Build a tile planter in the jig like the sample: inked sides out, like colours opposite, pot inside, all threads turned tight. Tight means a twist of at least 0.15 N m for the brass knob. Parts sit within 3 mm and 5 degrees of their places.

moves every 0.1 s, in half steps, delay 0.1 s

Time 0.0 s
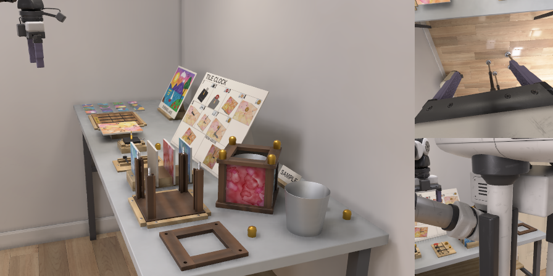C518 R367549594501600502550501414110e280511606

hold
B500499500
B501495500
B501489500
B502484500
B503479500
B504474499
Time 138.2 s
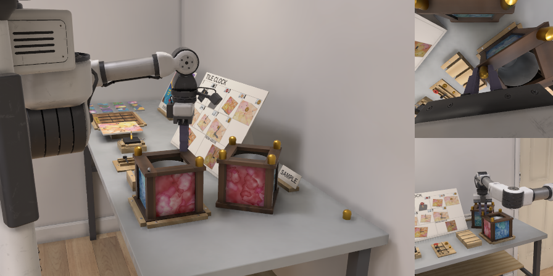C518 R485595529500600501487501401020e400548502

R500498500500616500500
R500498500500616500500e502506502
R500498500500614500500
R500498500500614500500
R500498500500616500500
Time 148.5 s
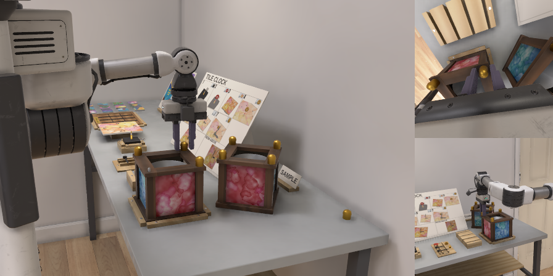C518 R485595529500600500596500529028e400547502

hold
hold
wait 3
R500500500500546500500
R500500500500592500500
R500500500500614500500
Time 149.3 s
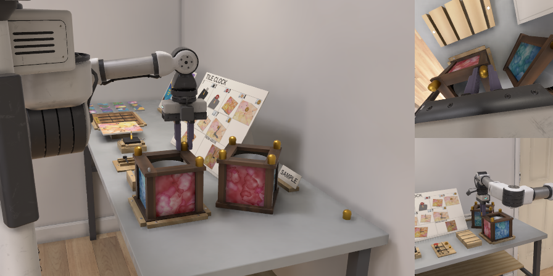C518 R485595528500600500598500518020e400547502

R500500500500616500500
R500500500500616500500e502512502
R500500500500616500500
R500500500500616500500
R500500500500616500500
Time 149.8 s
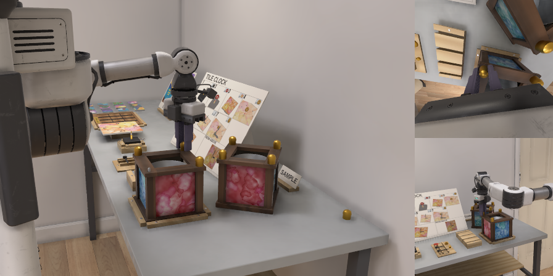C518 R485595529500600500565500424020e400548502

R502500500500616500500
R502500500500616500500
R502500500500616500500e502508502
R502500500498614500500
R502500500498614500500
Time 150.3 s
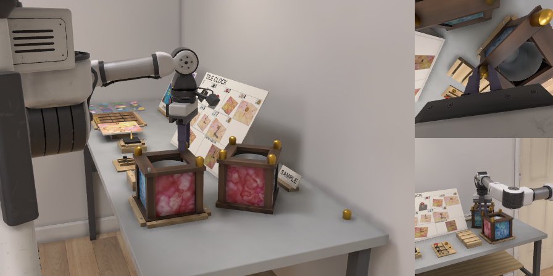C518 R485595529500600501466500406020e400549502

R502500500500616500500
R502500500500616500500
R500498500498616500500
R500498500498616500500
R500498500500616500500
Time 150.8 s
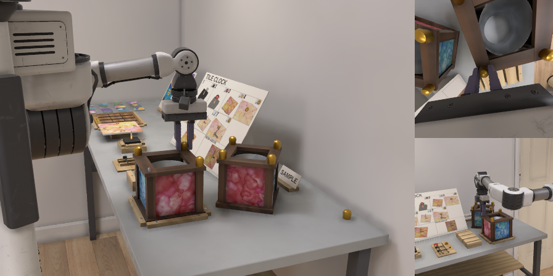C518 R485595529500600500402500481020e400549502

R502498500500616500500e504508502
R500498500500616500500
R500498500500616500500
R500498498500610500510
R500500498500572500508
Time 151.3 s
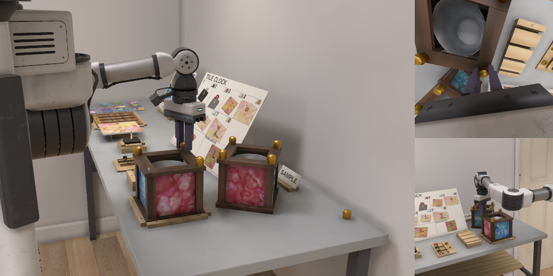C518 R485595529500600500434500575021e400550502

hold
R500500500
hold
hold
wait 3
R500494500
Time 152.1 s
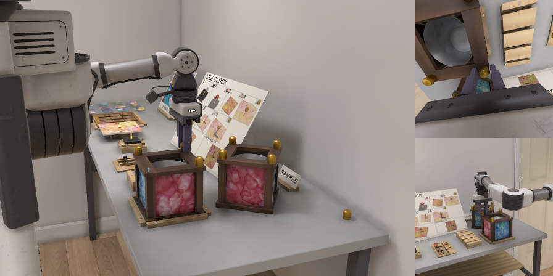C518 R485595529500600500461500592029e400550502

R500472500
R504446500502500498510e500444498
R528428495509498493500e506432499
R555426487517494488500
R582444480524490481500
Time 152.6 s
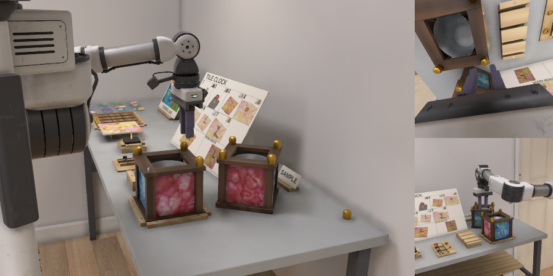C518 R489583528503600505460497592029e401541502

R598462478527490477500
R606476473523490477500
R607482471517488478500
R607488469510488481500
R605490469504490485500
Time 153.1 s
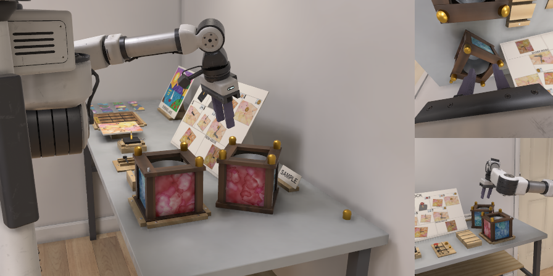C518 R515574521520595525449488585039e413536506

R605494467499490488500
R605498465495490489500
R605504465495490491500
R603512466495490491500e595514503
R599526468495490493500
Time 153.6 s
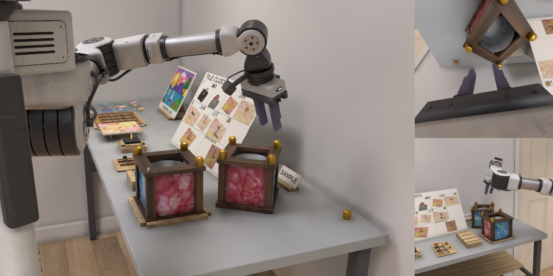C518 R543574513527593525440495580039e436534509

R593542469495490495500
R587554471497490494500
R583562474497492494500
R578570477500492496500
R572578477502492498500
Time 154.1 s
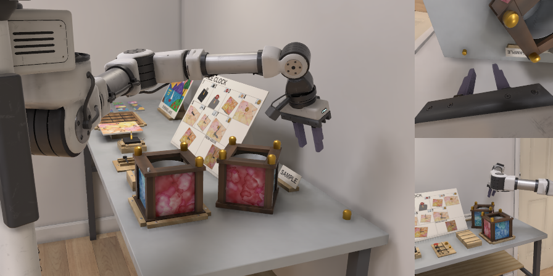C518 R567587505529593524434501575039e459540507

R568582478502492498500
R562584480502492498500
R558586481502492498500
R552584484504494498500
R543572487504496500500e543542475
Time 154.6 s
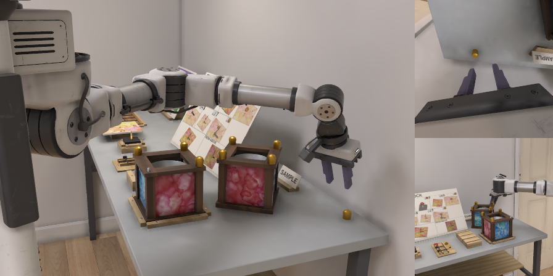C518 R584609500528592528428501569039e477549501

R529554492502496500500
R514530496
hold
hold
hold
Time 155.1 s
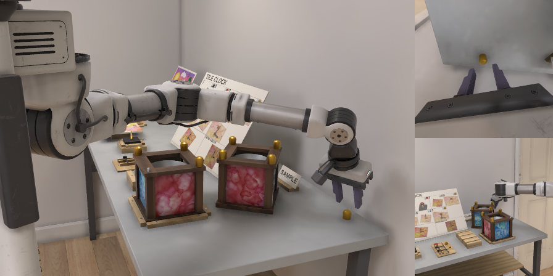C518 R589618498527591530426500568039e485556497

R502500500
R500510498
R496530497
R496544498
R503542506
R505530507500500500462
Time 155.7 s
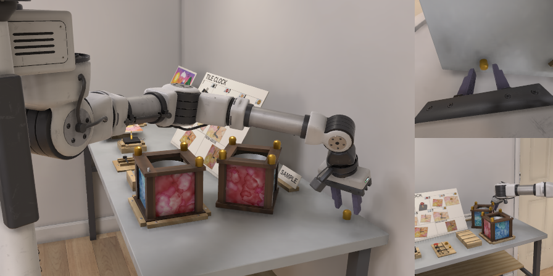C518 R589623498528591530427500568039e484558497

R504516503
hold
hold
hold
hold
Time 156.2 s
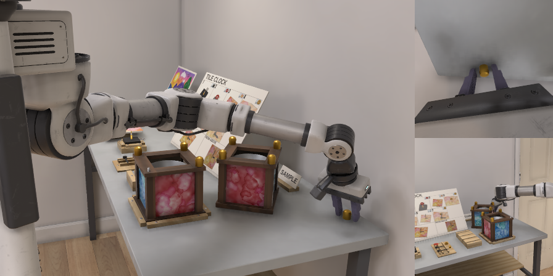C518 R590628499527591530427500568027e485561496

hold
hold
hold
R500470500
R498438500500498498500
R486412500495484495500
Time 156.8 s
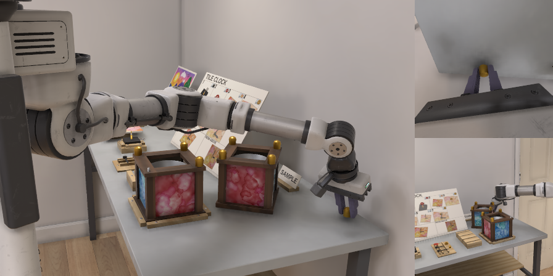C518 R590624499528591530426500568020e485560496

R469406498487468490500
R449406496478444481500e449482528
R433414494469424476500e434494534
R423422495465414474500e429498531
R421428495463410474500
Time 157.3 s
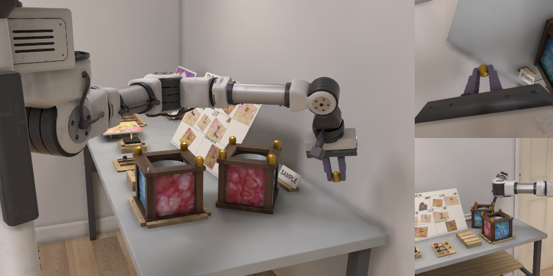C518 R578600498529592527406522527020e475552502

R419432494463406474500
R414448492463404476500
R415458494465402476500
R413466496467400478500e441528511
R413476496467400480500
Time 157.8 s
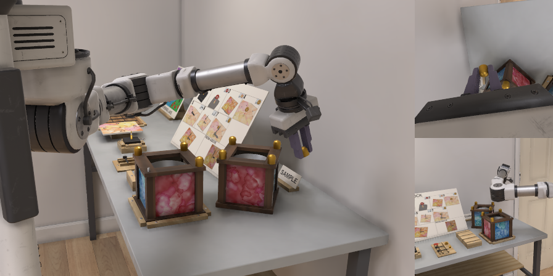C518 R556585496531592523430538440020e456554508

R413482496467400480500e434510508
R413486496469400478500e424488507
R413492494471400479500e420478506
R413498496471402479500e419474500
R415500496471400479500e415480498
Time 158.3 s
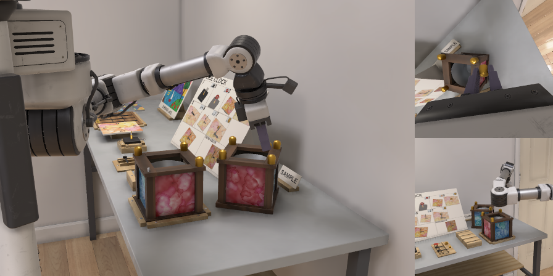C518 R533581495529593524513522403020e438556510

R413502494471400477500e414486492
R413504494471400477500e414494486
R415502496467402476500e411512480
R415506494465402474500
R417508494463402476500e406522469
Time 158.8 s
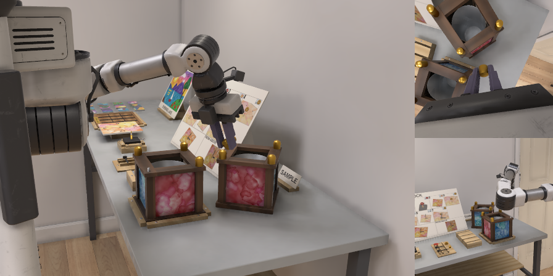C518 R510582494528593524585487449020e415553507

R419506494461402476500e404512459
R416508492457402479500e404530451
R418510492453404479500
R418514492449406480500
R420514491448406482500
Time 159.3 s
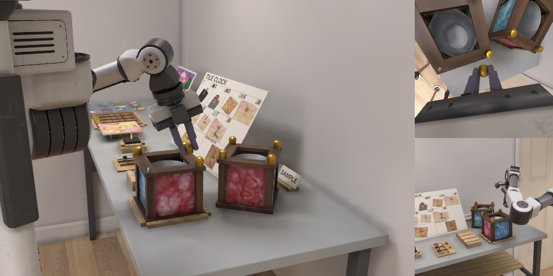C518 R488584492531594513585466541020e390563495

R422514489444408487500
R426514489442414491500
R439514491451430494500
R455510493461450497500e448498440
R475504497478472499500e466478466
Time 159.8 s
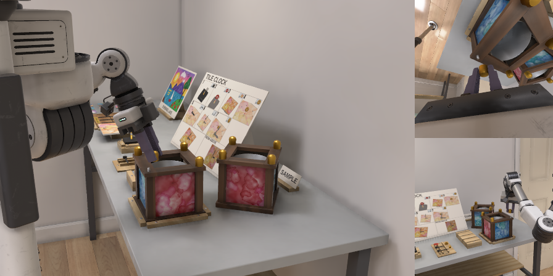C518 R470588489539592494528494596020e371577474

Re484484488
hold
hold
R498510502
R498520504
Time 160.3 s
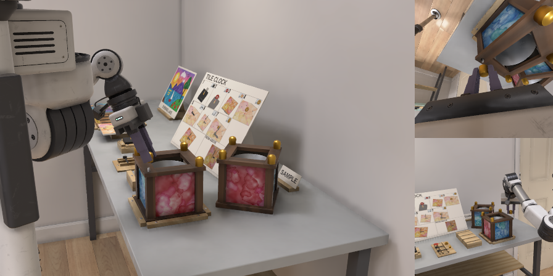C518 R468588489540591492520500598020e366574470

R498522504
R500518502
R500514500
R500514498
hold
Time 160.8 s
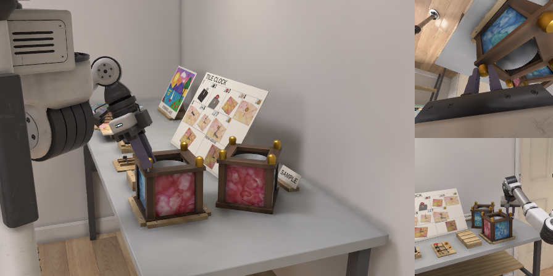C518 R467592490541591492520499598020e366576468

R500516498
hold
hold
R500514498518544500500
R500514498538586495500
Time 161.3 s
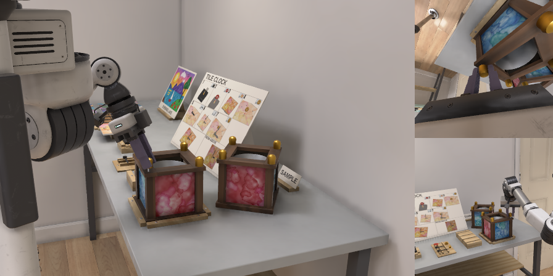C518 R467592490541591492523498597020e366577467

R500514498545604493500
R502514500543598493500e510526501
R502514502528564497500
R502514504512526499500
hold
